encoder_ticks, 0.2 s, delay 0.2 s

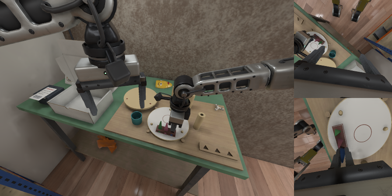R joints 98 49 -114 116 -93 71 6, 387 -193 72, 0 0 -100, 87 -50 0, 13. L joints 105 17 -79 106 -72 100 -89, 341 10 282, 0 0 -100, 0 100 0, 110. Torso joints 399. Base. Camera 123 -18 482, 75 -16 -64, -21 -98 0
3161,2606,750,3362,990,2859,2113,13,3247,2246,1144,3251,1234,3187,1039,110,399,0,0,2048

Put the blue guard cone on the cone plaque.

3153,2600,748,3358,983,2853,2120,0,3247,2246,1144,3251,1234,3187,1039,110,399,0,0,2048
